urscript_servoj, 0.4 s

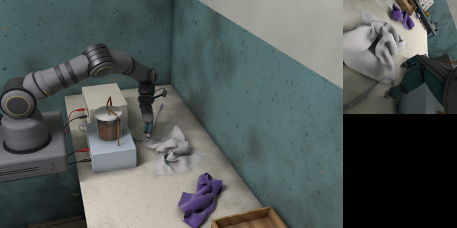R joints 4 63 41 78 123 -85 -31, 485 103 48, -8 12 -99, -19 -98 -10, 51, tips 13 -3 104, 13 84 105, 5 37 63. Torso joints 582. Base. Camera 178 -1083 836, 28 82 -50, 95 -30 4
servoj([0.0692, 1.0949, 0.7112, 1.3580, 2.1543, -1.4897, -0.5344])
rq_move(95)
set_thumb([0.013, -0.003, 0.104])
set_index([0.013, 0.084, 0.105])
set_middle([0.005, 0.037, 0.063])
set_torso([0.582])
set_base([0.000, 0.000, 0.0000])

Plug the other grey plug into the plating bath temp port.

servoj([0.0454, 1.1148, 0.7009, 1.3305, 2.2014, -1.5359, -0.4369])
rq_move(180)
set_thumb([0.013, 0.016, 0.105])
set_index([0.013, 0.063, 0.105])
set_middle([0.005, 0.036, 0.063])
set_base([0.000, 0.000, -0.0001])
